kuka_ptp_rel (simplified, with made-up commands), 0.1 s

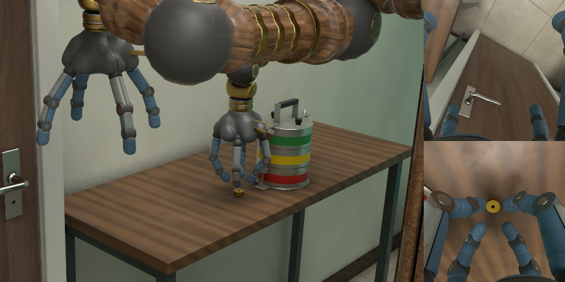R joints 27 89 -116 121 75 -70 65, 493 -40 58, -1 -3 -100, 85 52 -2, 41, tips 0 -30 179, 30 0 179, 0 30 179, -30 0 179. L joints 100 93 -80 132 99 -96 16, 413 499 323, 0 0 -100, -96 29 0, 195, tips 0 110 179, 110 0 179, 0 -110 179, -110 0 179. Torso joints 413. Camera -505 1327 711, 59 -74 -32, -77 -63 4

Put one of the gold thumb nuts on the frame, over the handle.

R: PTP_REL {A1 0.17, A2 -0.06, A3 -0.01, A4 0.08, A5 -0.19, A6 0.18, A7 -0.03}
R: GRIP(40.9)
